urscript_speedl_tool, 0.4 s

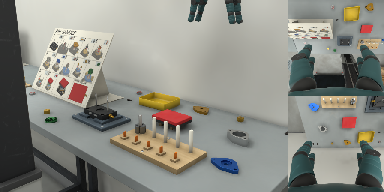R 195 43 878, 0 100 0, -71 0 71, 112, tips 19 -66 131, 19 66 131, -19 66 131, -19 -66 131. L -146 -51 1100, 0 100 0, 71 0 -71, 112, tips 19 66 131, 19 -66 131, -19 -66 131, -19 66 131. Base. Camera 1258, 0 29 96, 100 1 0

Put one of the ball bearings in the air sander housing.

speedl(in_tool([0.000, 0.001, 0.000, 0.00, 0.00, 0.00]), a=5) # right
rq_move(0) # right
set_thumb([0.000, 0.000, 0.000]) # right
set_index([0.000, 0.000, 0.000]) # right
set_middle([0.000, 0.000, 0.000]) # right
set_ring([0.000, 0.000, 0.000]) # right
speedl(in_tool([0.056, 0.062, 0.077, 0.00, -0.01, 0.04]), a=5) # left
rq_move(58) # left
set_thumb([0.000, -0.043, 0.001]) # left
set_index([0.000, 0.041, 0.001]) # left
set_middle([0.000, 0.041, 0.001]) # left
set_ring([0.000, -0.041, 0.001]) # left
set_base([0.000, 0.000, 0.000])
